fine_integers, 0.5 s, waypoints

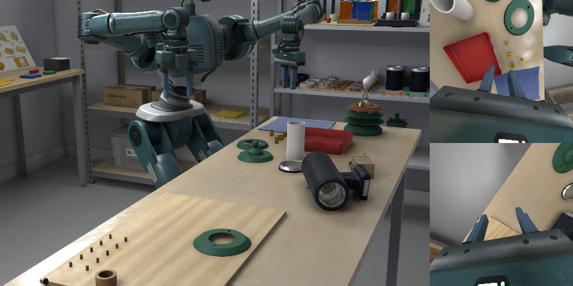R 443 -418 1005, 0 0 -100, 32 95 0, 60. L 419 111 958, 0 -1 -100, -99 15 0, 29. Base. Camera 1707 -1483 1311, -70 67 -27, 69 72 -1
44252,-41778,100459,5031,30971,15,6043,41942,11133,95837,20480,-23723,116,2938,0,0,0

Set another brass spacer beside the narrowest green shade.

44251,-41778,100454,5032,30971,4,6043,50116,29312,95866,24249,-19916,123,2937,10,-3,-1
